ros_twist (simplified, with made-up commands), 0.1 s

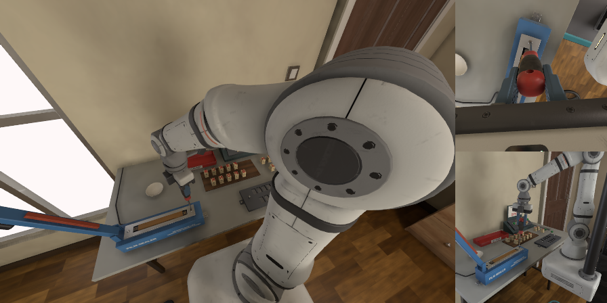R 352 167 254, 1 1 -100, -92 -39 -1, 31. Base. Camera 2 123 724, 70 -24 -67, -33 -94 0

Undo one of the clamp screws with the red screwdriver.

twist: {linear: {x: 0.004, y: -0.009, z: 0.000}, angular: {x: -0.02, y: -0.01, z: 2.28}}
gripper: {position: 0.000}
cmd_vel: {linear: {x: 0.000, y: 0.000}, angular: {z: 0.00}}
